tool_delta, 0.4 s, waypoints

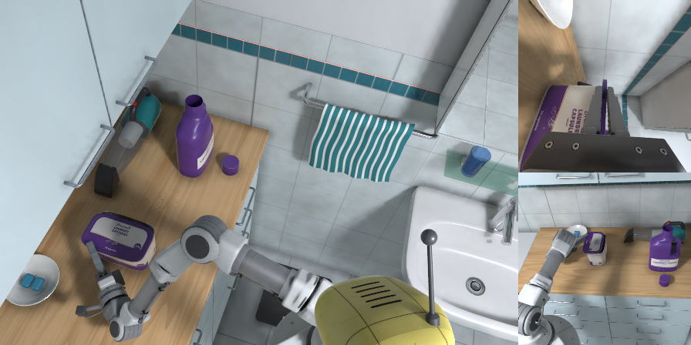R -348 1268 612, -51 0 86, 0 -100 0, 8. Camera 1388, 7 82 57, 100 -8 0

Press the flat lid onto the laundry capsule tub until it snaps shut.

R500499500500500500526
